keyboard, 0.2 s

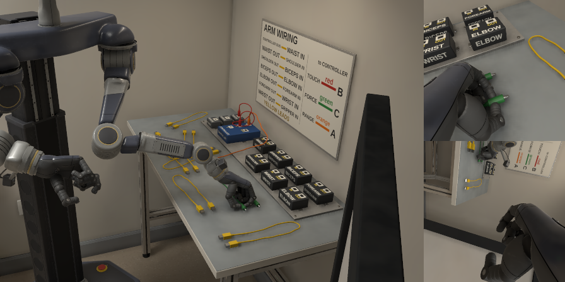R -271 585 887, 68 53 -51, 61 0 80, 23, tips 16 20 106, 16 74 107, 7 43 74, -10 40 66, -22 39 60. L 133 840 1237, 16 90 -40, -93 0 -38, 0, tips 18 -34 105, 19 -56 107, 6 -44 71, -10 -40 63, -21 -39 57. Base. Camera 1637, 1 43 90, 100 -3 0

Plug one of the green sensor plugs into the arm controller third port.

L> a1 r12 w1 i3 j1 x1 thumb 0 2 1 index -1 -1 3 middle 0 0 -1 ring 0 0 -3
